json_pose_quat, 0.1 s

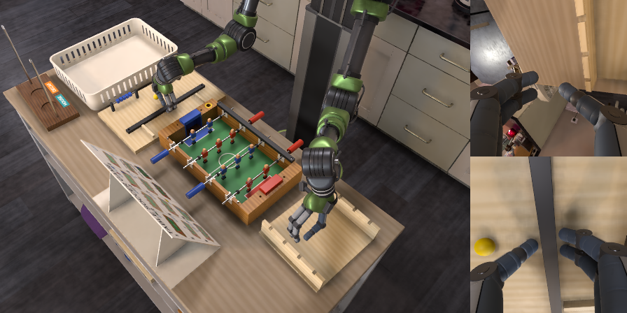R 557 -283 898, -1 2 -100, 0 100 2, 25, tips 0 -22 146, 12 21 146, -12 21 147. L 674 510 1049, 58 9 -81, -76 42 -50, 25, tips 0 21 145, 12 -21 147, -12 -21 146. Base. Camera 1173 756 2056, -43 -45 -78, -73 69 1
{"right": {"position": [0.557, -0.283, 0.898], "rotation": [0.003, 0.002, -1.000, -0.010], "gripper": 0.025, "thumb": [0.000, -0.022, 0.146], "index": [0.012, 0.021, 0.146], "middle": [-0.012, 0.021, 0.147]}, "left": {"position": [0.674, 0.510, 1.049], "rotation": [0.281, -0.525, 0.793, -0.128], "gripper": 0.025, "thumb": [0.000, 0.021, 0.145], "index": [0.012, -0.021, 0.147], "middle": [-0.012, -0.021, 0.146]}, "base": [0.000, 0.000, 0.000]}

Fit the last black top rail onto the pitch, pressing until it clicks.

{"right": {"position": [0.556, -0.283, 0.895], "rotation": [0.003, 0.002, -1.000, -0.011], "gripper": 0.026, "index": [0.012, 0.020, 0.146]}, "left": {"position": [0.675, 0.510, 1.049], "middle": [-0.012, -0.021, 0.147]}}
